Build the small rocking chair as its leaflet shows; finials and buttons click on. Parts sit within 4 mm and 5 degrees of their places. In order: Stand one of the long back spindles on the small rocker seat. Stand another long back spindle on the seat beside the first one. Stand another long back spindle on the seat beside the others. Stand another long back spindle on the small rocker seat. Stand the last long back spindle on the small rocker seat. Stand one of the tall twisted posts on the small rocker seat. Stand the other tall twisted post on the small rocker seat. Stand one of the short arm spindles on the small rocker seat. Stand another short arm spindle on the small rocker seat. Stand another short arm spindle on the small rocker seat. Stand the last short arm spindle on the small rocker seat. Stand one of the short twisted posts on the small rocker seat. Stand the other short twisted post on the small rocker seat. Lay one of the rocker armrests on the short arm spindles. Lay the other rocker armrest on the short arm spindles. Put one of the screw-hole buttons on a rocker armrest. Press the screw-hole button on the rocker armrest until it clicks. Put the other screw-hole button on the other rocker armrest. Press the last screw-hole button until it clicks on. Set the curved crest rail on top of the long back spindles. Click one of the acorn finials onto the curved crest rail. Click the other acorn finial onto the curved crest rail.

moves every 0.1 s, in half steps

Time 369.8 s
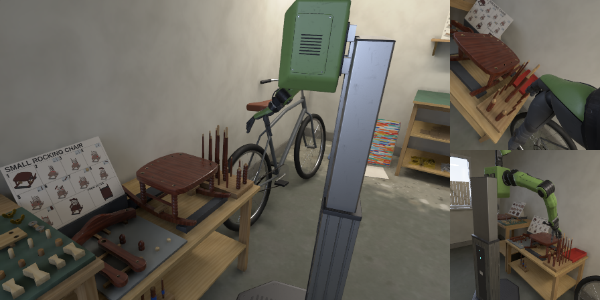C523 R545630620500600500405500532096t515488623i521606624m504606625r487607622e612525603

hold
E495490
E484468
E472445
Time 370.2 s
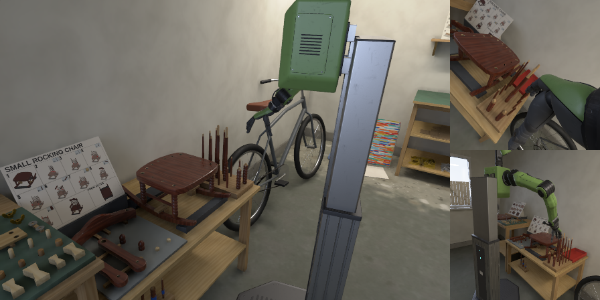C523 R545630620500600500405500532096t515488623i521606624m504606625r487607622e612525603

E467435
E474448
hold
hold
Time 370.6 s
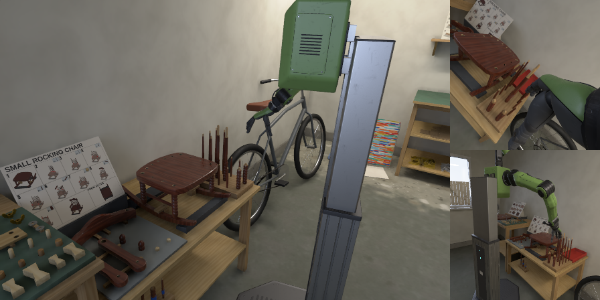C523 R545630620500600500405500532096t515488623i521606624m504606625r487607622e612525603

hold
hold
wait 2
R491498511506512500500
R484496524510524502500
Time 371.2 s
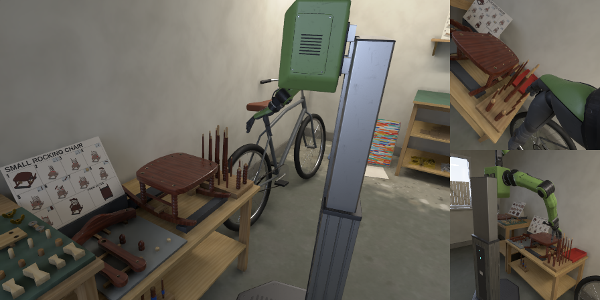C523 R545630620500600500406500533096t515488623i521606624m504606625r487607622e613525602

R480496531511530503500
R481494532514532503500
R481492532513532502500
R480492531511532503500
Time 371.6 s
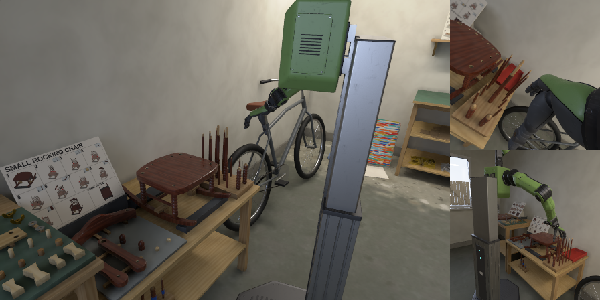C523 R541628628500599510417494555096t515488623i521606624m504606625r487607622e614532599

R480492531511532503500
R481490532511534503500
R481490532510532504500
R480488531508532503500
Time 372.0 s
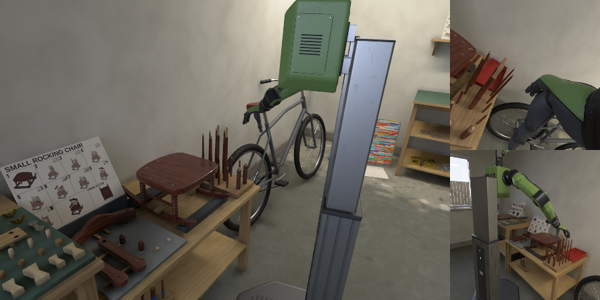C523 R537626635501598518433487573096t515488623i521606624m504606625r487607622e613541595

R481488532508534503500
R480486534507534501500
R480486531506530503500
R483486525504526501500
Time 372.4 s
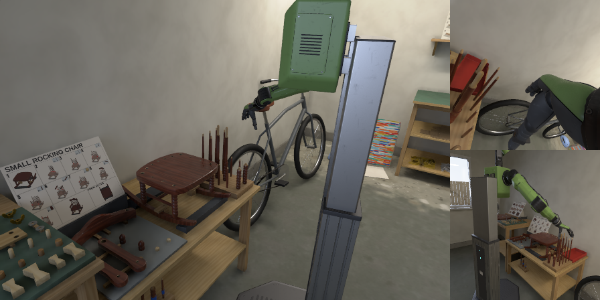C523 R533624642504598522453482586096t515488623i521606624m504606625r487607622e609550592

R491490517503516500500
hold
hold
hold
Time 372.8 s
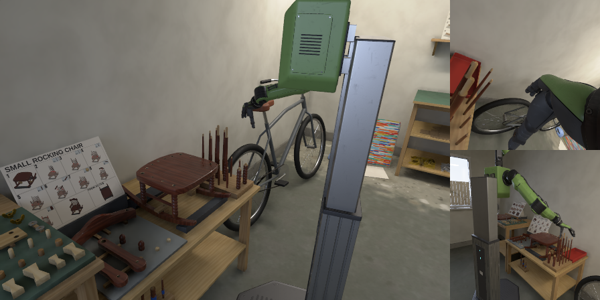C523 R532623644505597522459482589096t515488623i521606624m504606625r487607622e606553591

hold
hold
hold
Ri501500500r500492501
Ri502500500m501500500r500462496
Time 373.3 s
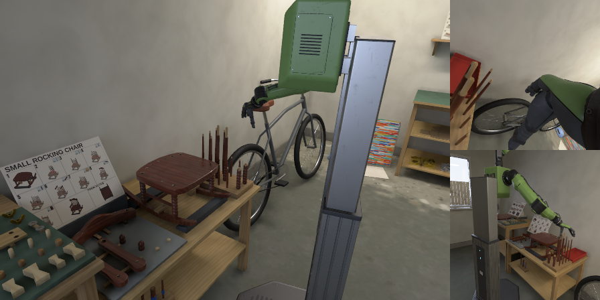C523 R532623644505597523459481589096t515488623i522605624m504606625r487601622e607552592

Ri502500500m502500500r502437471
Rm502500500r502447450
Rr503473454
Rr501496473
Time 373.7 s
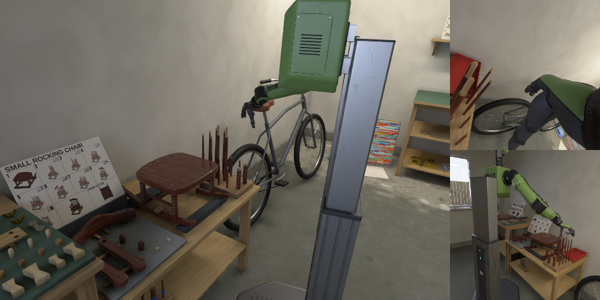C523 R532623644505597523459481589096t515488623i523606624m506606625r490540577e607552592

hold
Rr500501496
Rt500508501i501489501m500492500
Rt500512501i501485501m500488500
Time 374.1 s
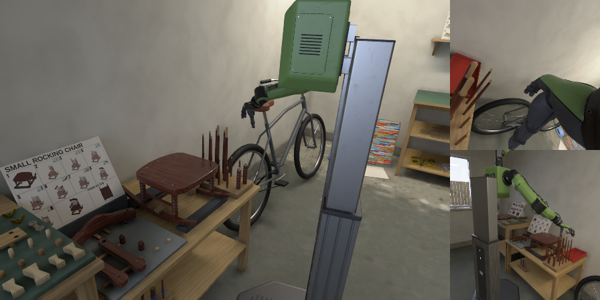C523 R532623644505597523459481589093t515492624i524598626m506602625r490540566e607552592

Rt500512501i500487500m500488500
Rt500512500i500489500m500488500
Rt500513500i500488500m500488500
Rt500513500i500488500m500488500
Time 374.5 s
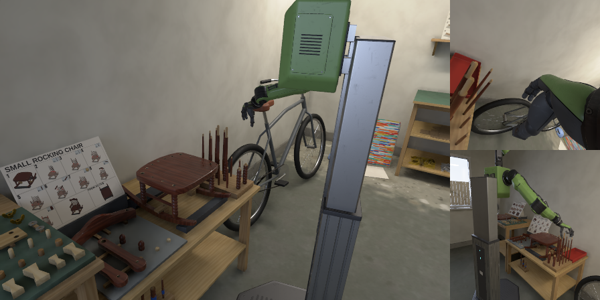C523 R532623644505597523459481589060t515508624i524582625m506586625r490540566e607552592

Rt500512500i500488500m500488500
Rt500511500i500489500m500488500
Rt500509500i500495500m500488500
Rt500508500i500496500m500495500
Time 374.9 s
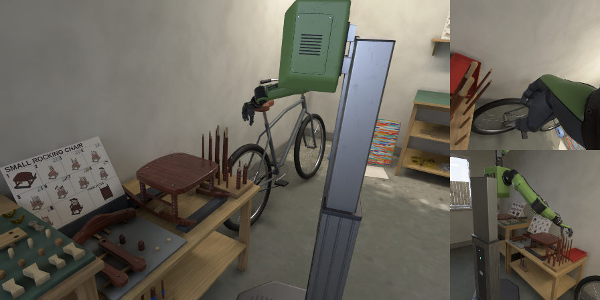C523 R532623644505597523459481589035t515521624i524571625m506571625r490540566e607552592

Rt500503500m500496500
Rt500499500i500499500m500499500
Rt500506499i499496499m500495499r500500499
Rt500502500i500499500m500499500
Rt500507499i500497500m500497499
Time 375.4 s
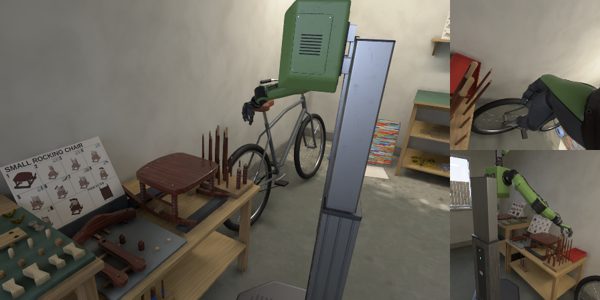C523 R532623644505597523459481589026t515526624i523567625m506567625r490540566e607552592

Rt500498500i500501500m500502500
Rt500498500i500501500r500500501
hold
hold
B500500497
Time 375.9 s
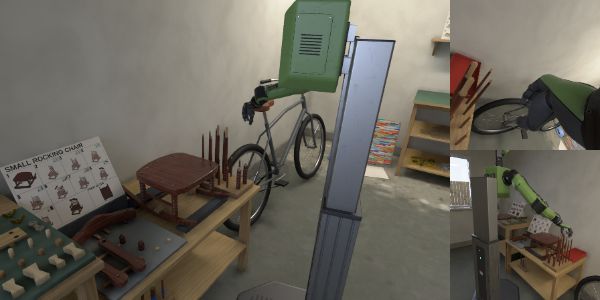C523 R532623644505597523459481589029t515525624i524568625m506569625r490540566e607552592

B500500488
B499500475
R503498500 B499500461
B499500450
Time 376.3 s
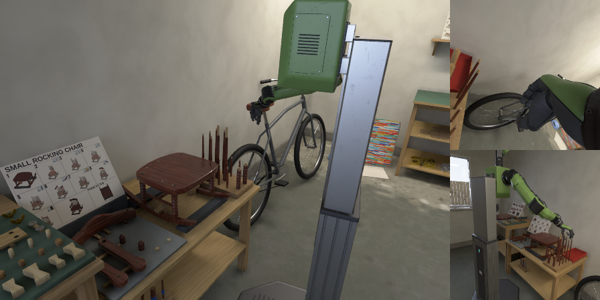C523 R546623647507597522467481593029t515525624i524568625m506569625r490540566e614552589

B499500440
R503500500500502500500 B499500433
B499500427
B498500424
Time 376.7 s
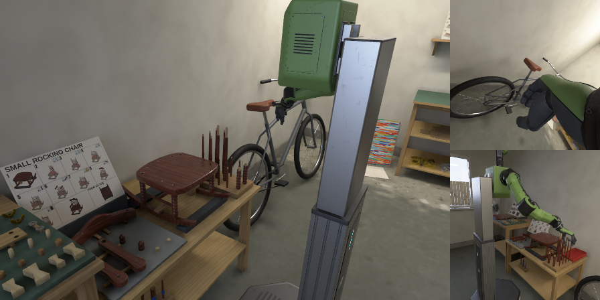C523 R576623649511597520485481597029t515525624i524568625m506569625r490540566e634552580

B498500424
B498500426
B499500430
B499500437
